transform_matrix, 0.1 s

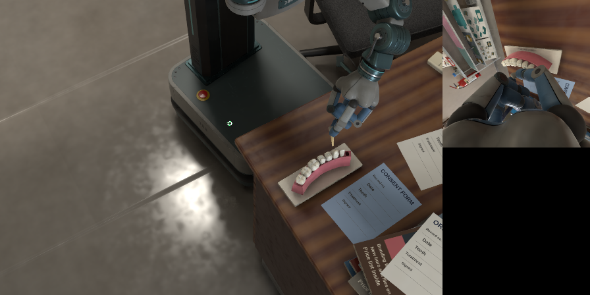R 558 -196 147, 8 -62 -78, 86 44 -26, 0, tips 0 22 128, 12 0 157, 0 -18 95, -13 0 158. Base. Camera 1132 -944 1737, -39 27 -88, 62 78 -3
matrix: -0.501 0.861 0.080 0.558 0.651 0.437 -0.621 -0.196 -0.570 -0.259 -0.780 0.147; gripper: 0.000; thumb: 0.000 0.022 0.128; index: 0.012 0.000 0.157; middle: 0.000 -0.018 0.095; ring: -0.013 0.000 0.158
base: 0.000 0.000 0.000

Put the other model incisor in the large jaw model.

matrix: -0.608 0.794 -0.026 0.573 0.641 0.471 -0.605 -0.192 -0.468 -0.384 -0.795 0.151; thumb: 0.000 0.029 0.121; index: 0.003 0.000 0.153; middle: 0.000 -0.023 0.096; ring: -0.005 0.000 0.154
